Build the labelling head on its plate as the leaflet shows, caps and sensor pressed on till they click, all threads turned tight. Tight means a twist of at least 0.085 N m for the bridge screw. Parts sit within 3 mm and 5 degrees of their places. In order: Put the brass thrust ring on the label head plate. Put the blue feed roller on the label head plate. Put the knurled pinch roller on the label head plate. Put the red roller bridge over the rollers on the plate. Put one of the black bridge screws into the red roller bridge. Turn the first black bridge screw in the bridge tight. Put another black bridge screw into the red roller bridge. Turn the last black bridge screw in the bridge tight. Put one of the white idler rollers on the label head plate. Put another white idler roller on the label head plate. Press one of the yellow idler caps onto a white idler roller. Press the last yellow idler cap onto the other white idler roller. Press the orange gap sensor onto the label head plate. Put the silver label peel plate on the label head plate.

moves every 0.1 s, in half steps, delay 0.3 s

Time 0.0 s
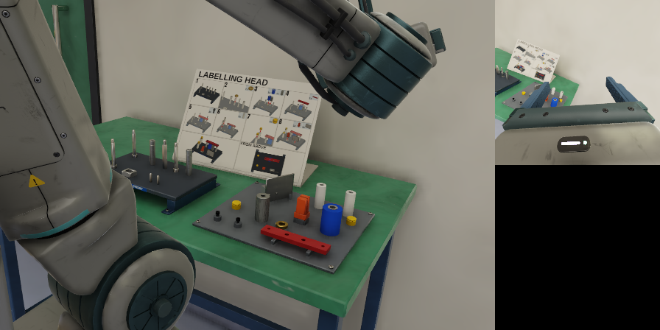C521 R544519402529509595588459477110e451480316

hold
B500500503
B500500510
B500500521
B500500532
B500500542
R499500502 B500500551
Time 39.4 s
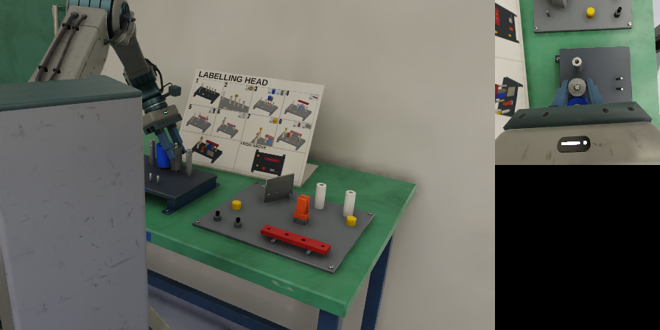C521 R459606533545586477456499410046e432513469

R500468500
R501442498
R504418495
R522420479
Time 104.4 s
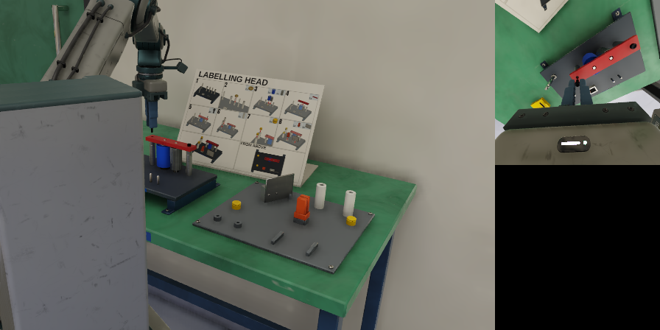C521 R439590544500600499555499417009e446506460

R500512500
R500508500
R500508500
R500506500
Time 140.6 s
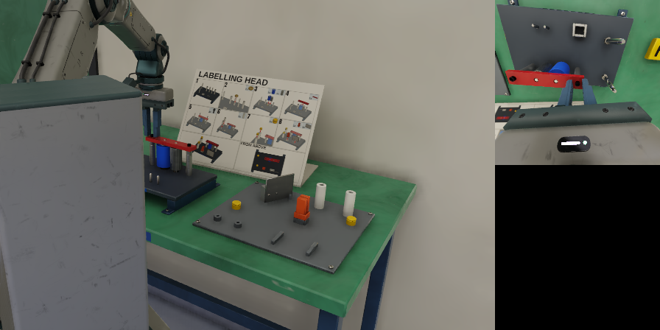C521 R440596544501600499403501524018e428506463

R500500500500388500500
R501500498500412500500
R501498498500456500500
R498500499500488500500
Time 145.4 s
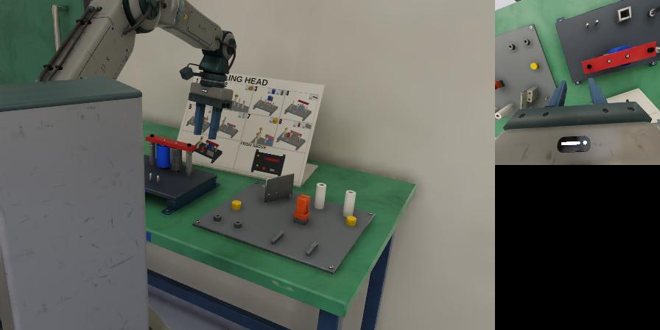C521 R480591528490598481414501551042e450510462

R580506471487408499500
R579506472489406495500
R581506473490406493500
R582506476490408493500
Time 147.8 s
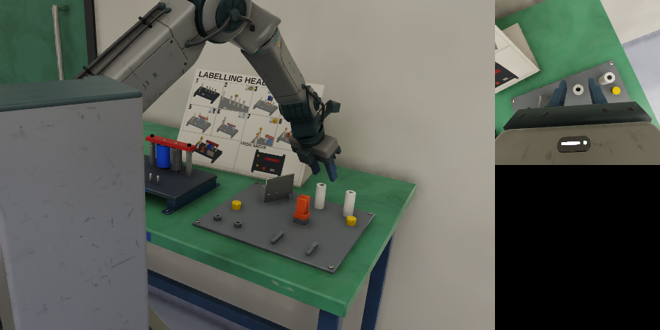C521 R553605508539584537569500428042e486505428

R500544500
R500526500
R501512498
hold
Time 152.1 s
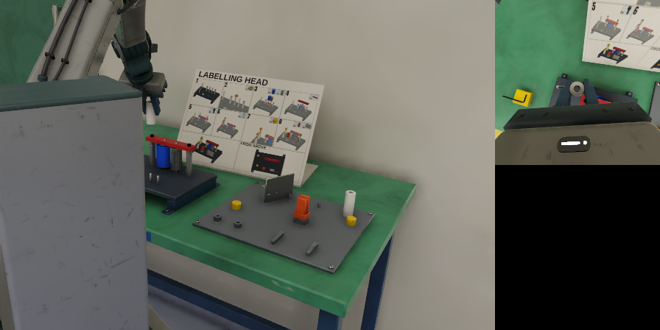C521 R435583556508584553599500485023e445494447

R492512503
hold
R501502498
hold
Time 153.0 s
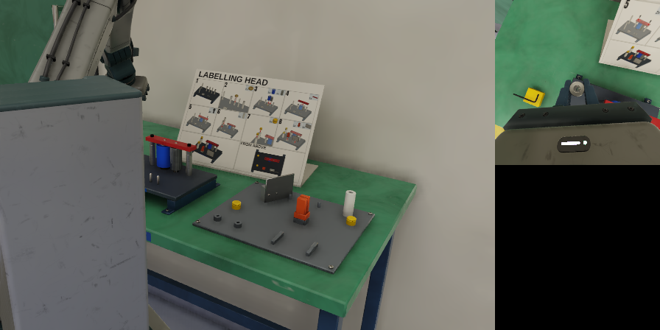C521 R424587560505584554600500490023e441497452

R500516500
R500518500
R500526500
R500542500
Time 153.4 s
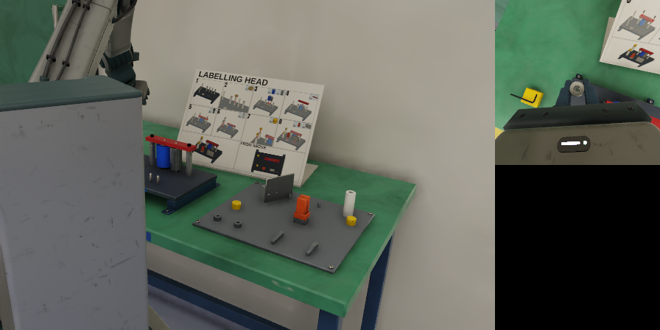C521 R424590560505584554600500490023e441498453

R500554500
R500560500
R500558500
R501546498
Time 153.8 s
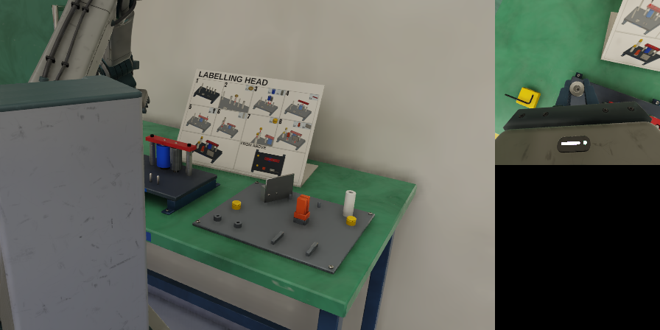C521 R424599560505584554600500490023e439501457

R500530500
R501512498
hold
R500504500498502499500
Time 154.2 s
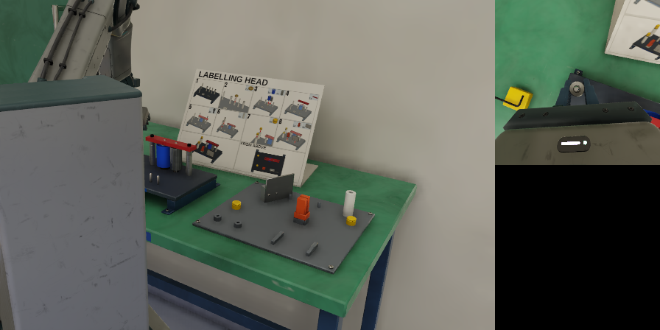C521 R424608560505584554600500490023e437504460

hold
hold
R501504498500500500519
hold
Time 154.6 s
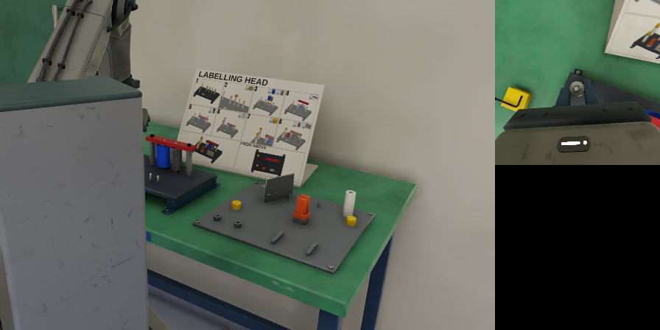C521 R424609560506584554599499490023e436504461

R500504500
hold
R500496500
R500478500
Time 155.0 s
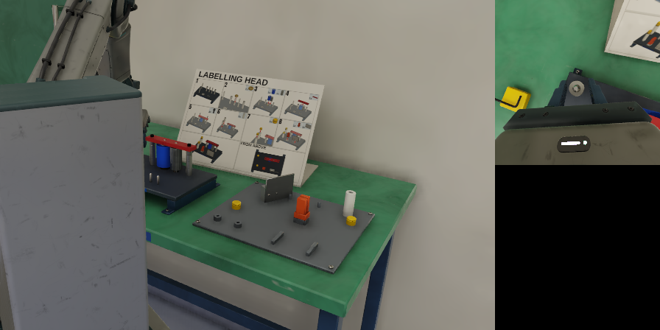C521 R424609560506584554599499490042e436504461

R500454500
R503426499
R509410495
R543422481500506500500
R579448468500512500500
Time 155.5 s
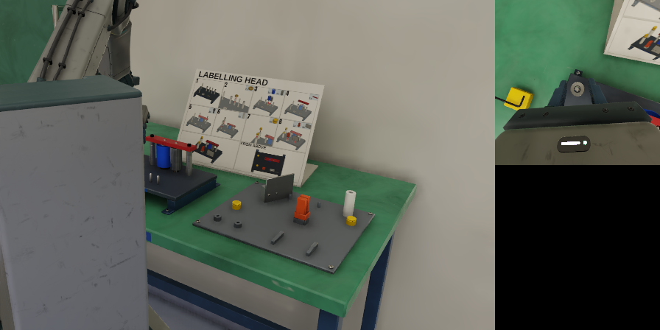C521 R424605560506584554599499490042e437503459

R602474458500514500500
R607486456498514499500
R608494454497516501500
R606498454499516502500
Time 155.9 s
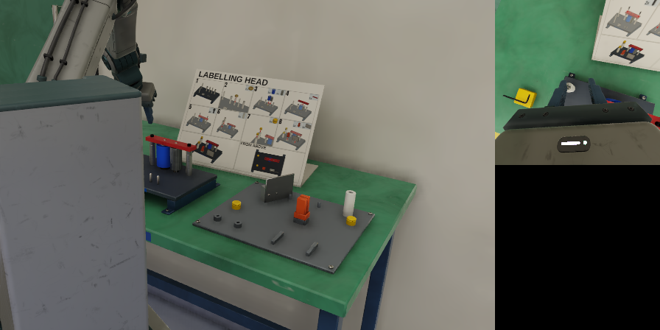C521 R435589556509584554599500484042e445494448

R608500454500518500500
R608500454500518500500
R608502454498518499500
R611504453500518500500
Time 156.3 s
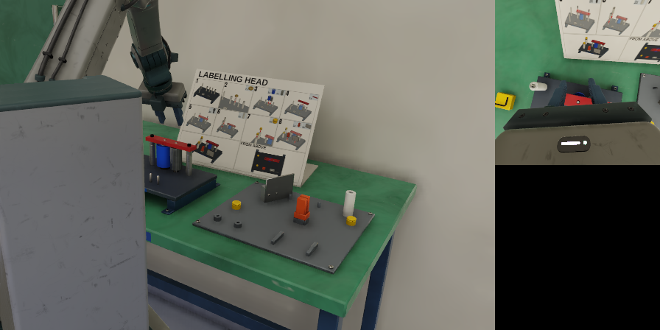C521 R458587546514584552596500473042e452490440

R609506453500518500500
R609508453500518500500
R608508454498520499500
R608508454498520499500
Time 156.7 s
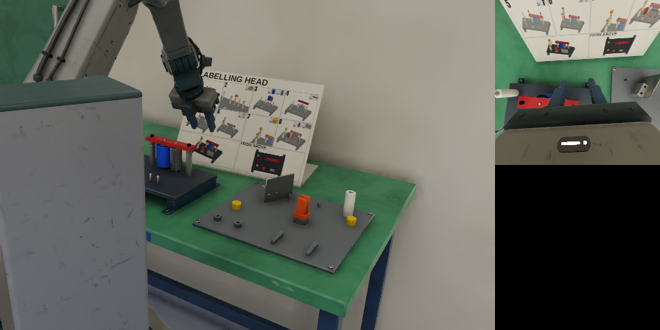C521 R481588536521584550592500461042e458489433

R606510454500518500500
R606512454500518500500
R608512454500520500500
R608512454500518500500
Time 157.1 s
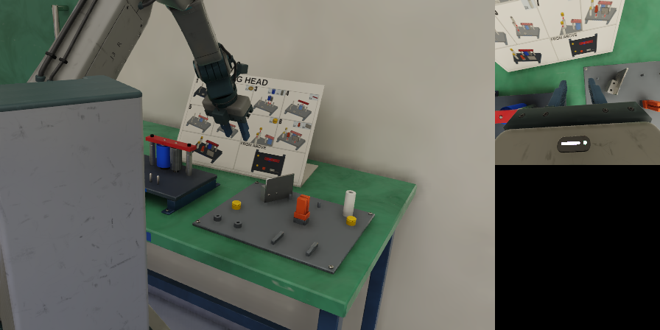C521 R503590527528585545586500448042e465491429

R609514453500518500500
R608514454500518500500
R606516456500518500500
R605520453500516500500
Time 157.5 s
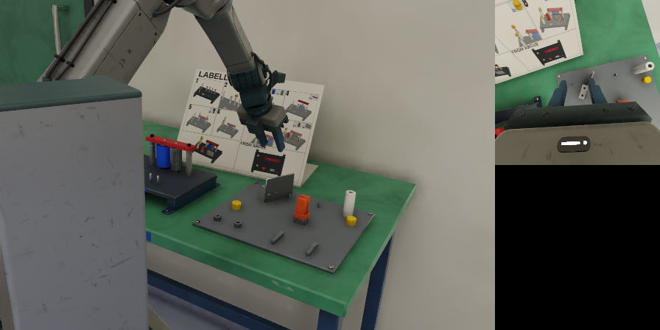C521 R526592517533585542578500438042e474494426

R605522453500516500500
R604524455500516500500
R593528459501514498500
R580532464501512498500
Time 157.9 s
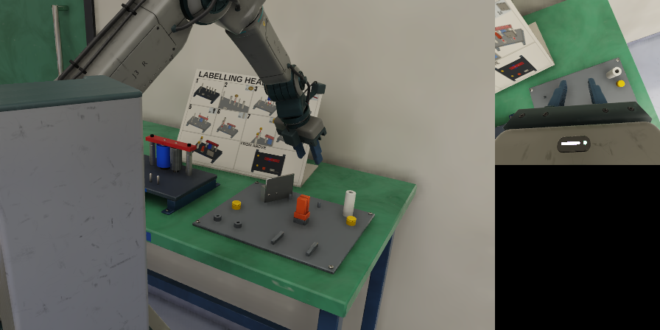C521 R548596507538585537570500428042e484501423

R553528477
R530524486498504499500
R510512496
R500504500500502500500
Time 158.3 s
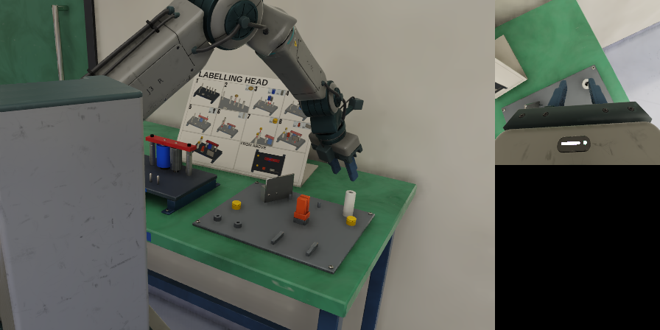C521 R565602500541585534563500423042e491507422

hold
hold
R500518500
R500538500
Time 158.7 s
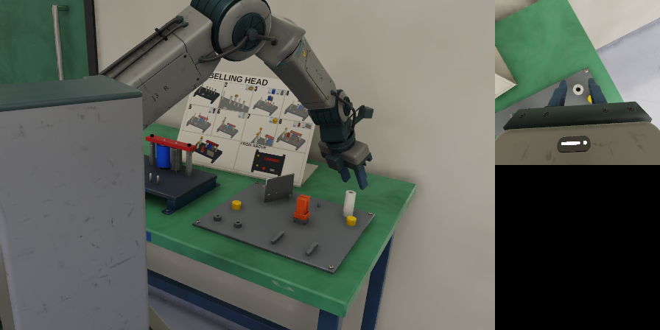C521 R569605498542585532562500421042e494510422

R500554500
R500556500
R500544500
R498528499
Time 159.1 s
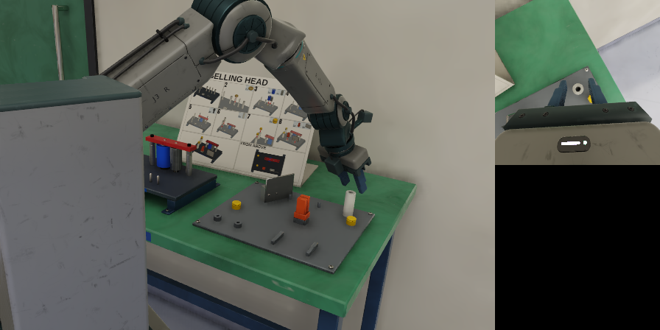C521 R569610498542585533561500421042e495512425

R500512500
hold
hold
hold
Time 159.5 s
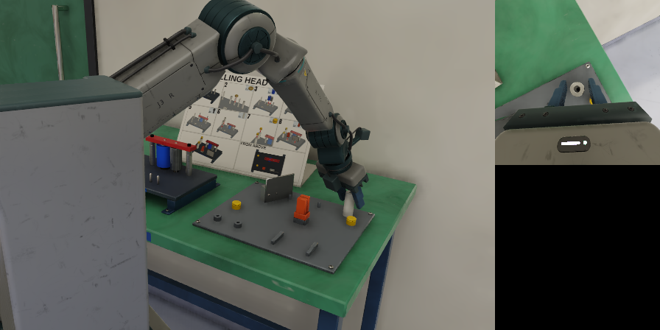C521 R569618498542585532562500421042e496515427

R498498499500500500460
R500498500500500500460
R500500500500500500470
hold
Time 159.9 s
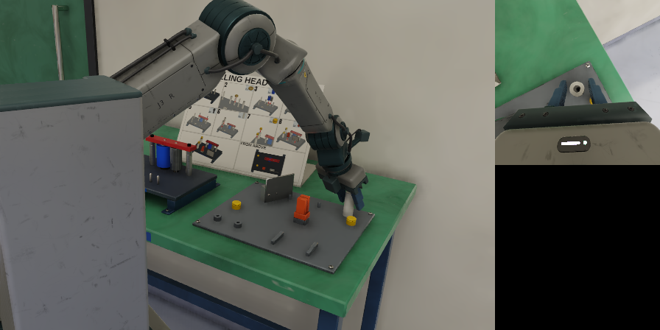C521 R569619498542585532561500421042e496515427

R498496499
R500478500
R500456500
R493428501500498500500
R481414505500494500500
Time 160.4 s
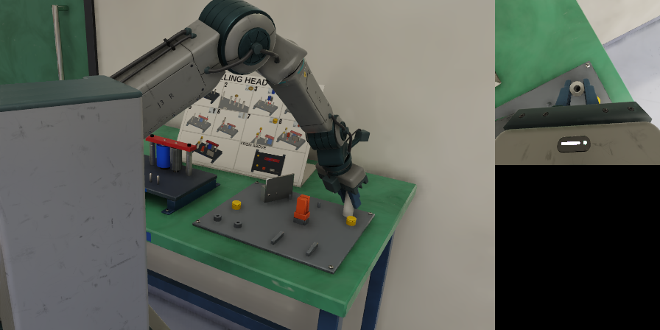C521 R569618498542585532561500421023e496515426

R449420513500490500500
R419438522500486500500
R397454528500482500500
R392464528500480500500
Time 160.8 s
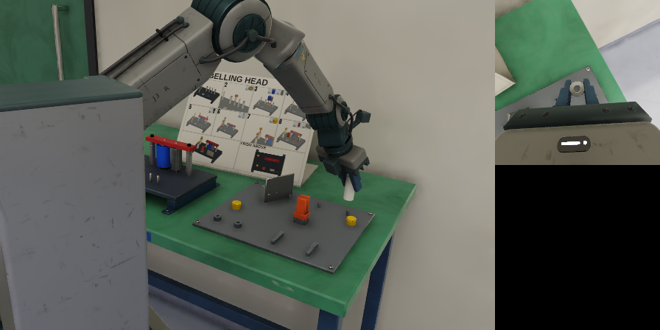C521 R567605499541585533563500422023e493509422

R392472528500480500500
R390476530499480502500
R387478531499480502500
R390480530500478500500
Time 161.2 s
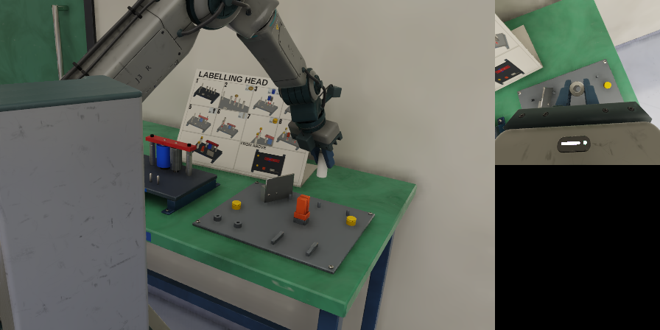C521 R545594504537585539573500432023e480495419

R390484530500478500500
R388486529499478502500
R388486529499478502500
R388486529500478500500
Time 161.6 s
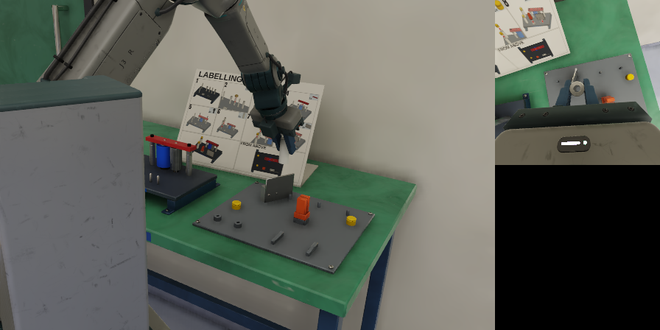C521 R522589511530585544582500443023e471489419

R388488529500476500500
R385490530500476500500
R388490529500478500500
R386492528499478502500
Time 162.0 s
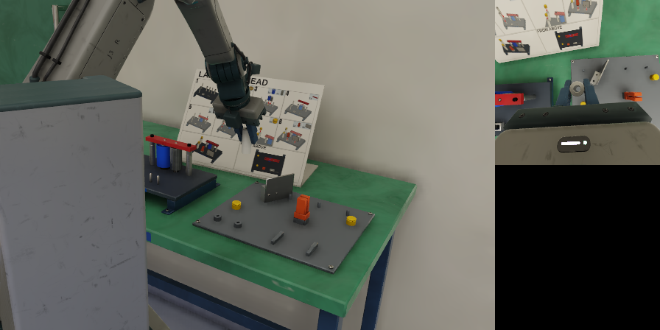C521 R499586517523585548590500457023e463485419

R388492529499478502500
R388494529500478500500
R388494529500478500500
R386494528500478500500
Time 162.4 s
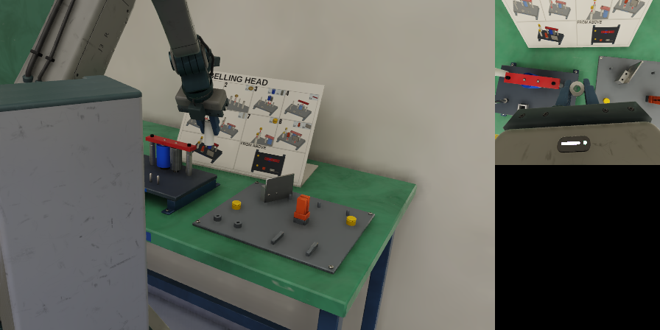C521 R478584522516585551596500471023e458483420

R388496529500478500500
R388498529499480502500
R386500528499480502500
R389502527502480501500
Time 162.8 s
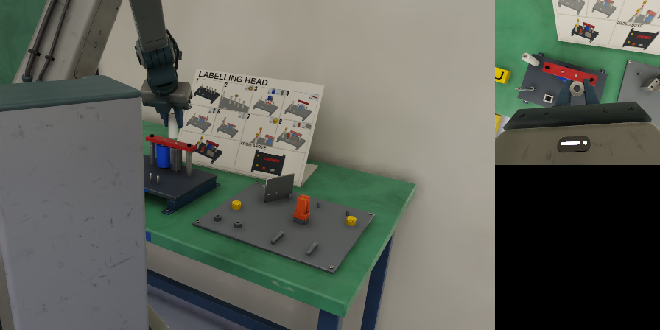C521 R451583529506585552599500488023e451483425

R394504525502482501500
R406508523500486500500
R432512517500490500500
R459516511500494500500
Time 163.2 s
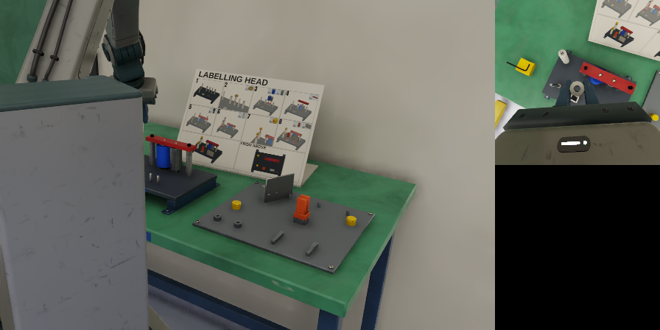C521 R428583535498585553600500503023e446485432

R481514505
R495510502
R500504500
hold
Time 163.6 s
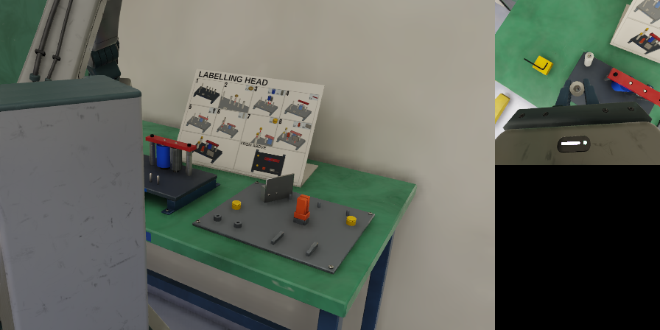C521 R415586538495585552600500509023e442487438

hold
R500510500
R501518498
R500520500
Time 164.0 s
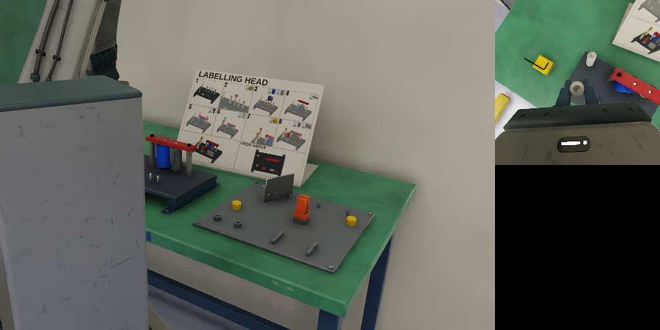C521 R415587538495585552600500509023e442487438

R500516500
R501520498
R501526498
R500540500
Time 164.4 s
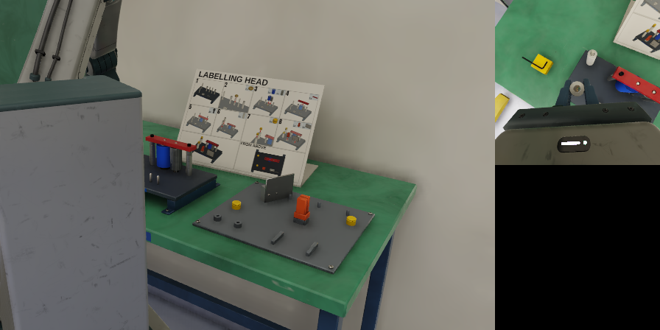C521 R415590538495585552600500509023e441488440

R500552500
R500560500
R500558500
R500544500
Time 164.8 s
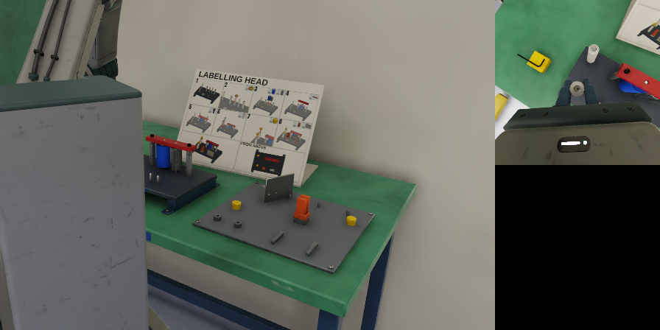C521 R415599538495585552600500509023e439490444

R501528498
R501512498
hold
R500504500
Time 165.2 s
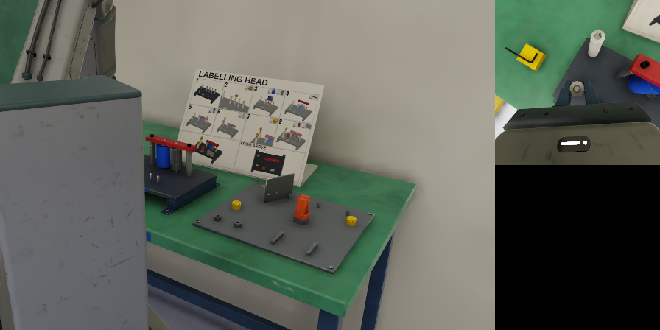C521 R415608537495585552600500509023e432492449

hold
R500504500500500500517
hold
hold
hold
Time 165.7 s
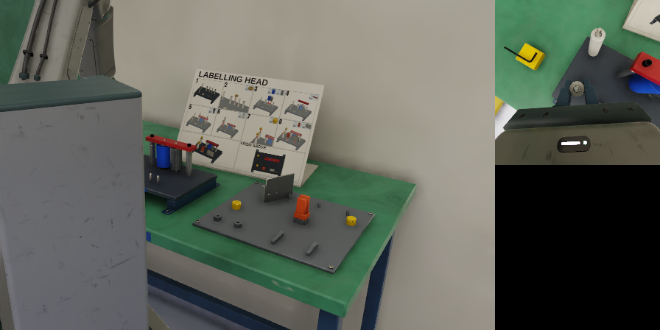C521 R415608537495585553600500509034e431492449

R500496500
R500480500
R500458500
R502428501
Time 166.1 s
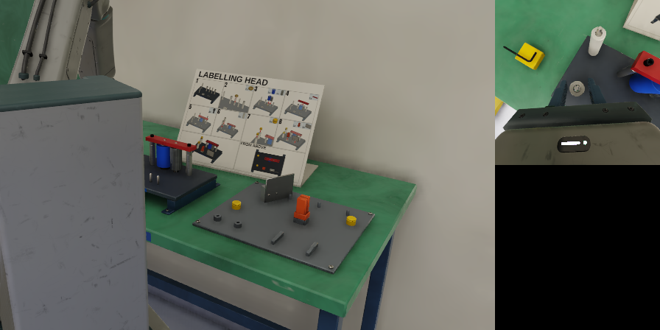C521 R415609537495585553600500509040e431493449

R508412497
R540426482498508499500
R575454466498514499500
R597480456500520500500
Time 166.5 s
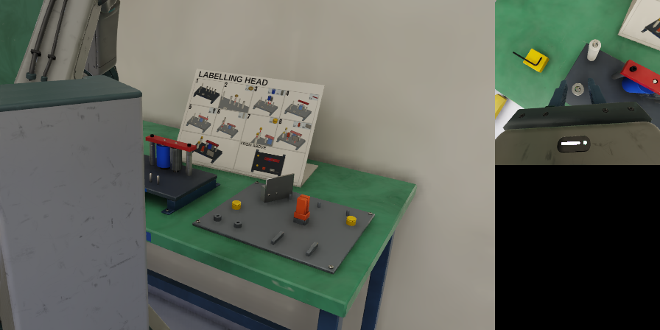C521 R415595537495585553600500509040e440489442

R604492455500522500500
R606500454497522501500
R606504456497524501500
R606508454500524500500
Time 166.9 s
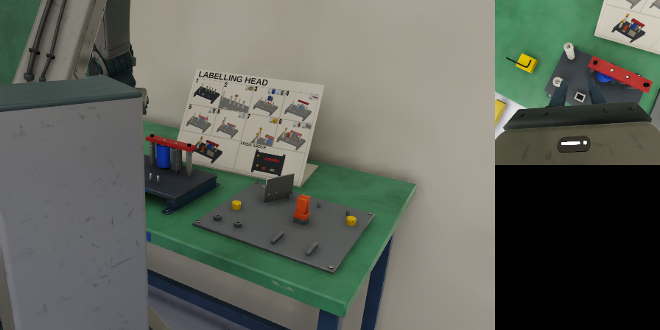C521 R434589529502585553600500496040e444483430

R605510453500524500500
R605512453498526499500
R606516454498526499500
R604518455500524500500
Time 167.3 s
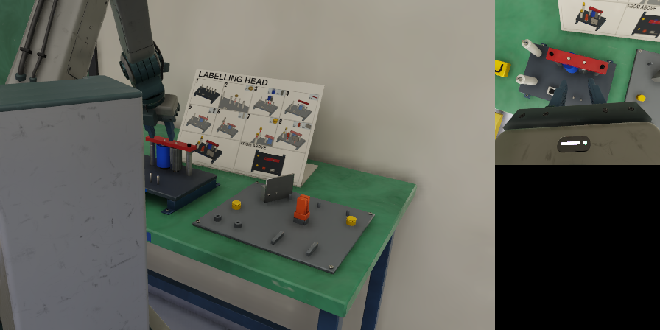C521 R453590521510585551598500481040e447482425

R605520453500524500500
R605524453498524499500
R599530455498522499500
R588534461500520500500
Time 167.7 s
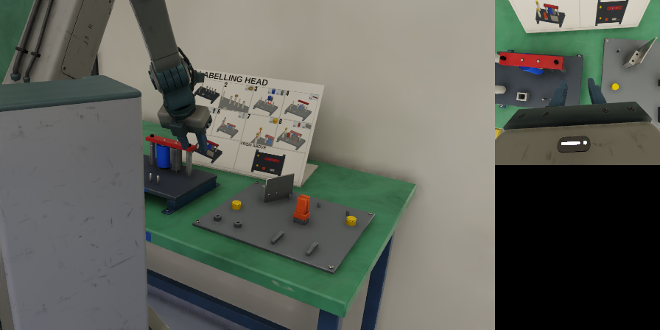C521 R478594510519586548592501461040e451481420

R573538466500516500500
R546534478500510500500
R524526490500506500500
R508514497
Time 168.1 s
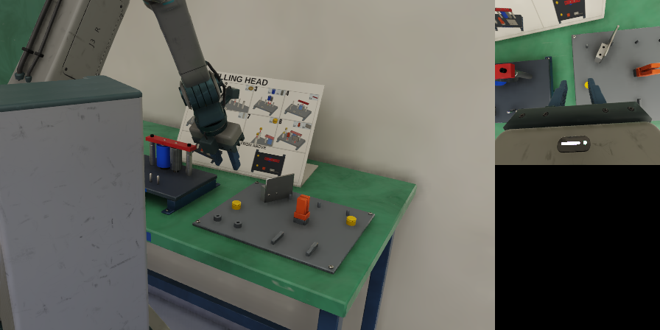C521 R496601501526586544586500449040e456484423

R503504499498502499500
hold
hold
R499516502
